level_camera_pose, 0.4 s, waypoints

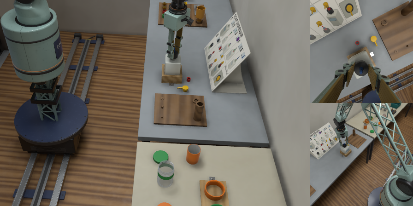R 144 1032 1516, 0 100 0, -60 0 -80, 46. Camera 1946, 3 68 73, 100 -4 0
R536758629500600500440500420046

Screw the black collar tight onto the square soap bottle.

R536758629500600500404500473040
